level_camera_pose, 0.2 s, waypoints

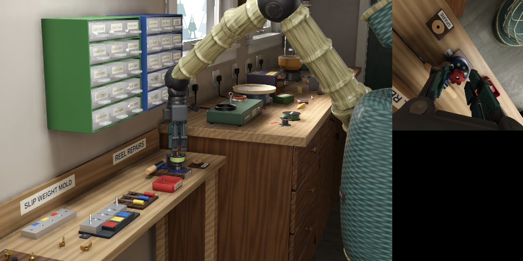R -63 492 1846, 0 100 1, 26 1 -97, 44. Camera 606, 0 23 97, 100 -1 0
R484623711500600501526501403044

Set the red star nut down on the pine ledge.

R484623711500600501526501403005
